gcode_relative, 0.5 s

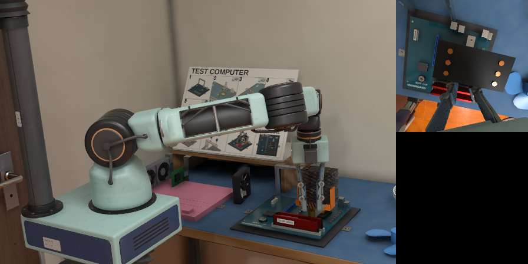R 540 -215 59, 0 0 -100, 47 -88 0, 25. Base. Camera -940 -894 726, 79 55 -27, 55 -83 -8

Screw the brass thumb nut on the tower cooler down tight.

G91 G1 X0.4 Y-0.5 Z-7.3 A0.0 B0.3 C0.0 S25.0
